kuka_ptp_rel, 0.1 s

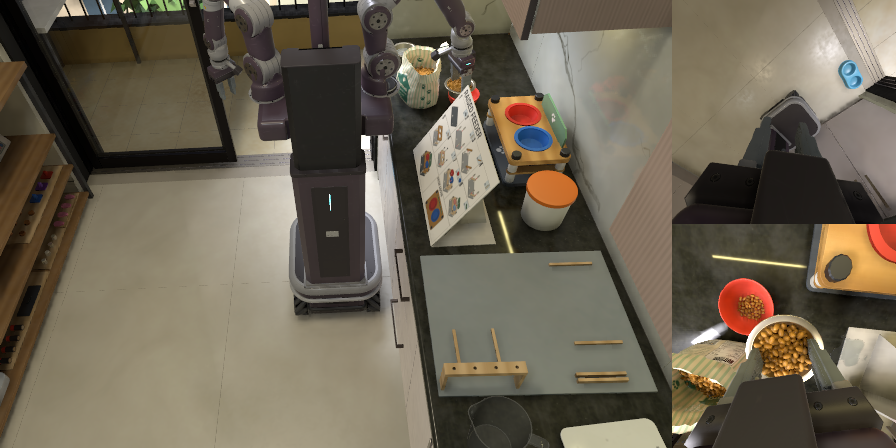R joints 83 -9 34 120 2 28 -11, 101 -468 156, 3 -11 -99, -96 -28 0, 66. L joints 45 3 43 118 1 15 -6, 241 366 63, 0 0 -100, 64 -77 0, 36. Torso joints 722. Base. Camera -1427 -30 1260, 64 1 -77, -3 -100 -4

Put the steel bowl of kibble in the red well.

R: PTP_REL {A1 1.18, A2 1.36, A3 -1.31, A4 -1.52, A5 0.06, A6 1.52, A7 -0.69}
R: GRIP(74.2)
L: PTP_REL {A1 -0.01, A2 -0.19, A3 0.78, A4 -0.48, A5 0.00, A6 -0.13, A7 0.01}
SET_torso({t1 1.7})
